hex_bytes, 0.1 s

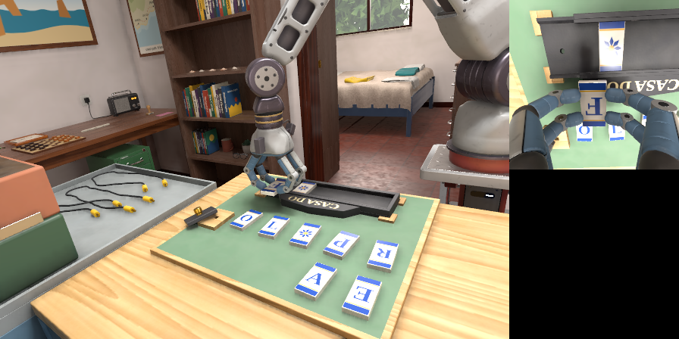R 12 314 674, 0 100 -1, 80 0 -60, 30, tips 18 -24 130, 18 22 129, -18 22 130, -18 -24 130. Base. Camera 369, -4 36 93, 99 12 0

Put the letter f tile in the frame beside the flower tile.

8DE7758257F08147EBE0A800800800800800800800800800800800800800800800
